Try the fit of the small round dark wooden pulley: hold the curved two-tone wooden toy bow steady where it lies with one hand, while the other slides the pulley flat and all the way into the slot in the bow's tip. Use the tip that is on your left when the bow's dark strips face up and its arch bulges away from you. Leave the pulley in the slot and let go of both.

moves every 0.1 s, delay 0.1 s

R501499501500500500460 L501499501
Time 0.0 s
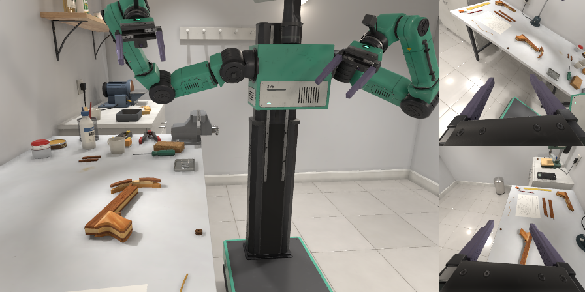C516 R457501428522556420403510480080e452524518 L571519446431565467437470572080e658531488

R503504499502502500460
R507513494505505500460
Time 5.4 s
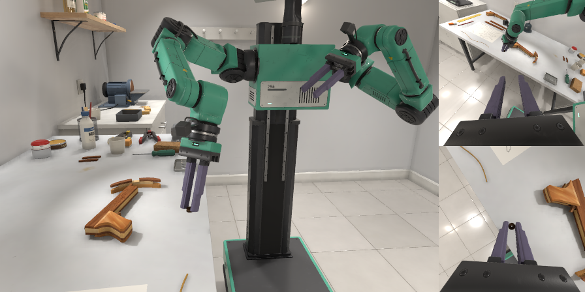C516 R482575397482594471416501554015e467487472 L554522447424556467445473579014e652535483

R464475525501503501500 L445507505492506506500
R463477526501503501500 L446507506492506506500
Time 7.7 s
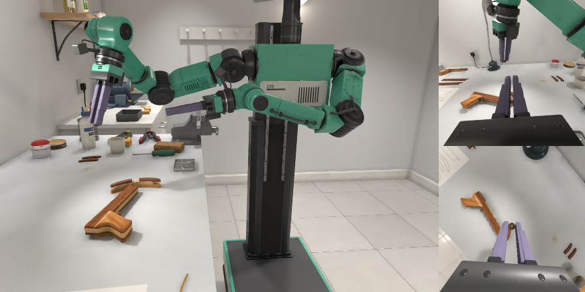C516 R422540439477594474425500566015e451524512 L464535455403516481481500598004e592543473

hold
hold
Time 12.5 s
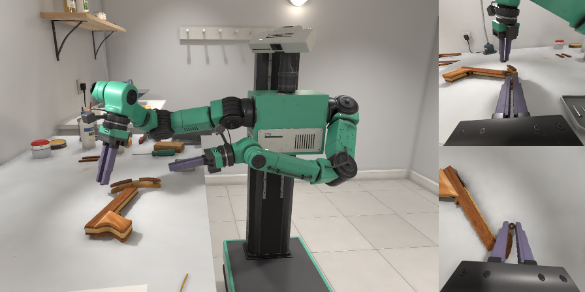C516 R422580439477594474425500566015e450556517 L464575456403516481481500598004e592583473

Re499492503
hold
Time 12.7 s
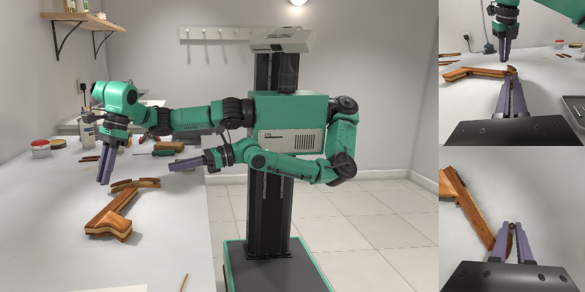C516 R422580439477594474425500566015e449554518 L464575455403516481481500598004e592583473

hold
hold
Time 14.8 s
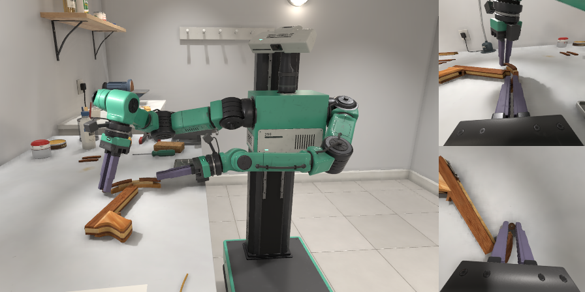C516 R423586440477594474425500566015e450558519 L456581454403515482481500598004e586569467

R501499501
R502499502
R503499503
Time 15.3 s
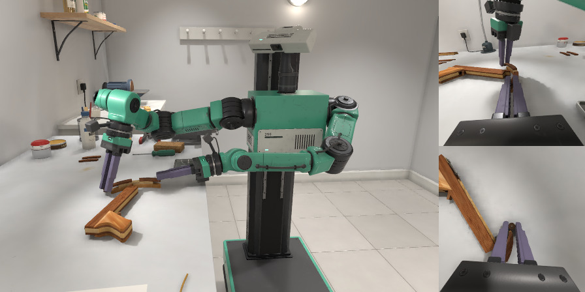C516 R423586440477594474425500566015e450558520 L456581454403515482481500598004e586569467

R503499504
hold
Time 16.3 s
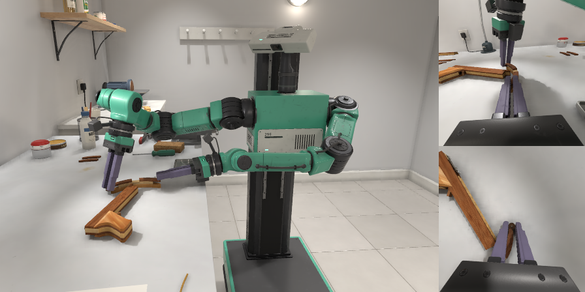C516 R425586442477594474425500566015e451559521 L456581454403515482481500598004e586569467

R505499507
R505499506
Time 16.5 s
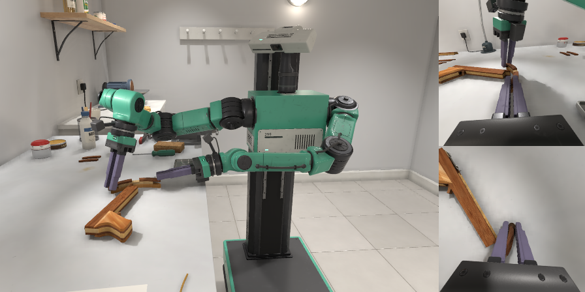C516 R426586443477594474425500566015e451560522 L456581454403515482481500598004e586569467

R505499506
R504499505
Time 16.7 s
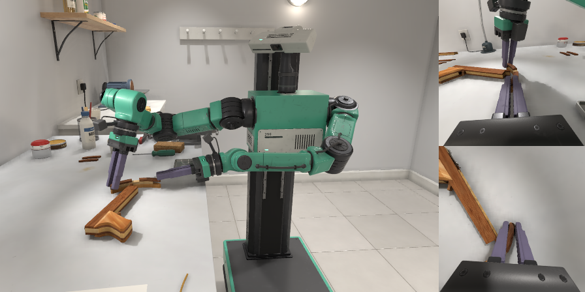C516 R427586444477594474425500566015e451561523 L456581454403515482481500598004e586569467

R503500504
R502500502
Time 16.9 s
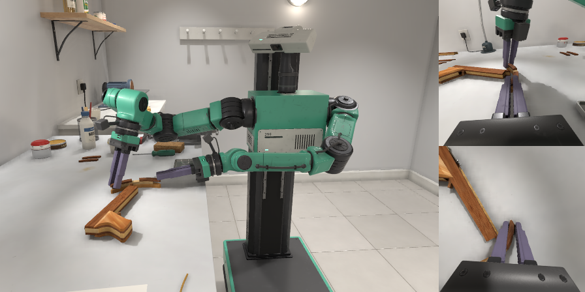C516 R428585445477594474425500566015e452562524 L456581454403515482481500598004e586569467

R501499501500500500497
R501499501
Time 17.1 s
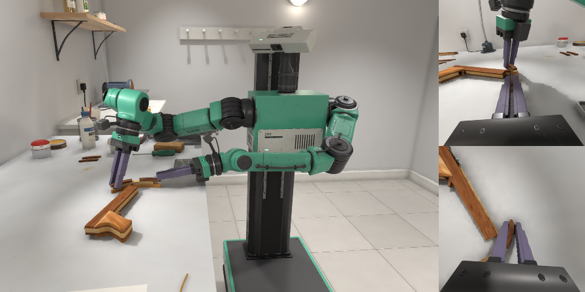C516 R428586446477594474425500566015e452562524 L456581454403515482481500598004e586569467

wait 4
R501499501500500500509
hold
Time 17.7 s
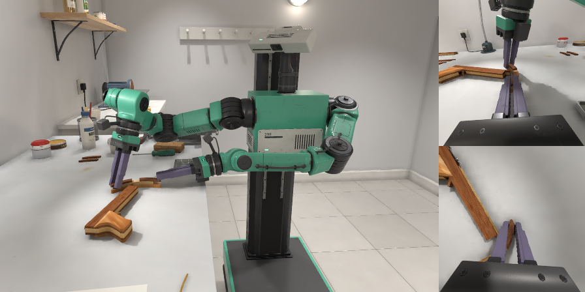C516 R428586446477594474425500566015e452562524 L455581454403515482481500598004e586569467

hold
hold
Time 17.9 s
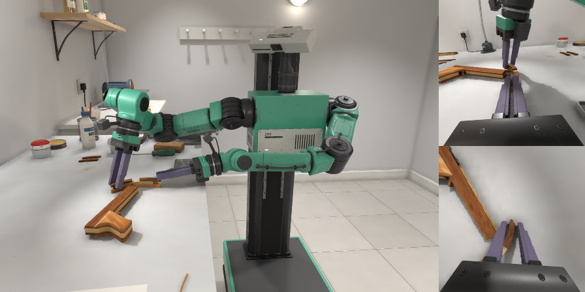C516 R428586446477594474425500566024e452562524 L456581454403515482481500598004e586569467

R500495500
R500487500498500502500
R499476498496500503500 L503498501
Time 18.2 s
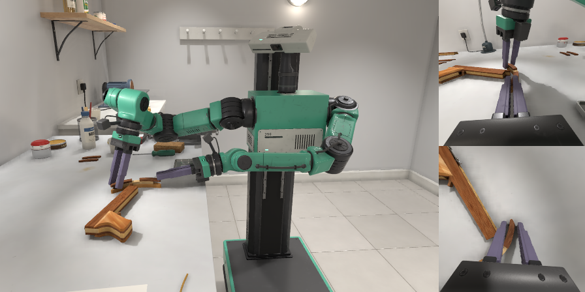C516 R428585446477594474425500566024e452562524 L456581454403515482481500598004e586569467

R497465496495500504500 L506490502
R495462495495500504516 L515479504500500500536
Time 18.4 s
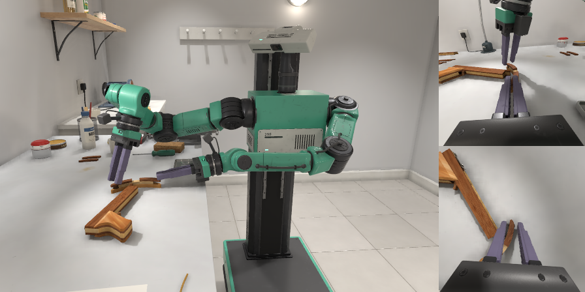C516 R428580445475593472425500566024e451561524 L456581454403515481481500598004e586570467

R495468495496500504500 L527471507
R497476495497500503500 L533472507
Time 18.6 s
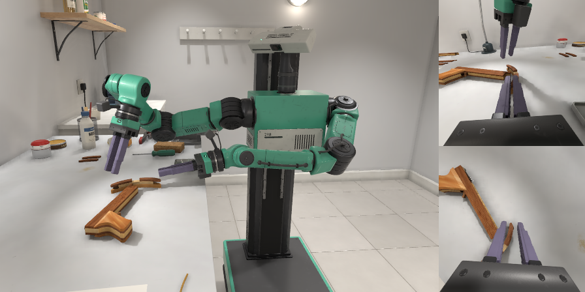C516 R426572444473591468425501566024e451559521 L458577454403515481481500598004e589570467

R498484496 L531478507
R498492499 L523486506
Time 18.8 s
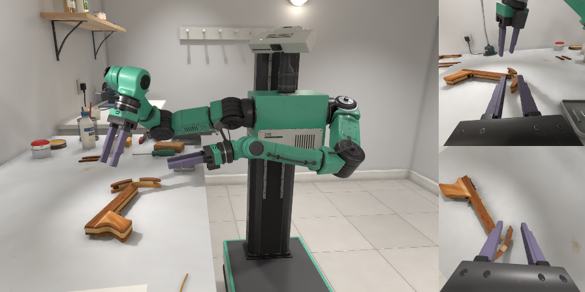C516 R426567443471589466425500566040e450558519 L465571455403515481481500598040e595572465

L515491504
R500499501 L508495503
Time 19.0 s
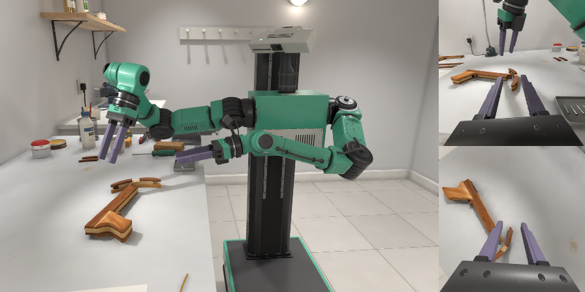C516 R425565442471589466425500566040e450557518 L471568456403515481481500598040e600573465

L504497502
Le501495498
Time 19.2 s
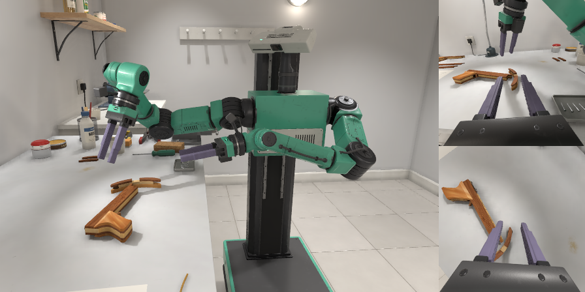C516 R425565442470589466425500566040e450557518 L472567457403515481481500598040e601573464

hold
hold
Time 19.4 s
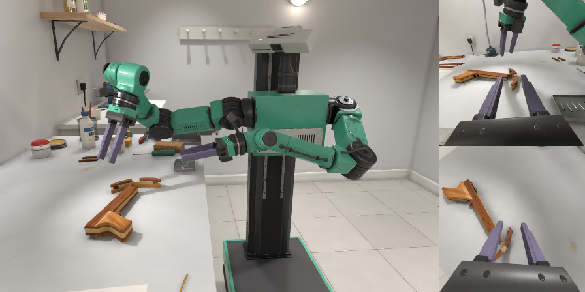C516 R425565442470589466425500566040e450556518 L473567457403515481481500598040e602572464

hold
hold
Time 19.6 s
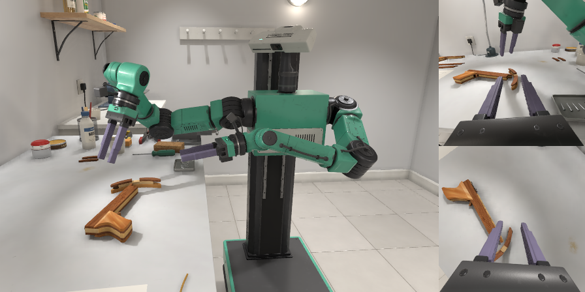C516 R425565442470589466425500566040e450556518 L473567457403515481481500598040e602572464

hold
hold
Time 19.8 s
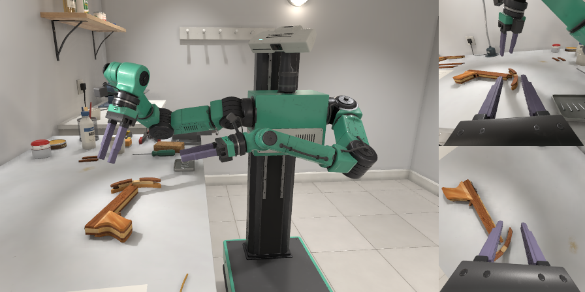C516 R425565442470589466425500566040e450556518 L473567457403515481481500598040e602572464

hold
hold
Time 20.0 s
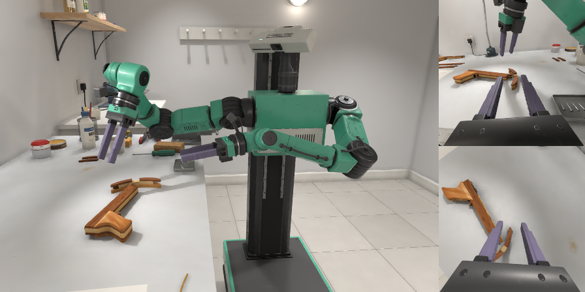C516 R425565442470589466425500566040e450556518 L473567457403515481481500598040e602572464

hold
hold
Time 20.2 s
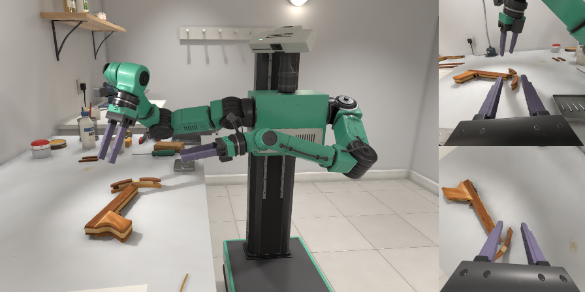C516 R425565442470589466425500566040e450556518 L473567457403515481481500598040e602572464

done
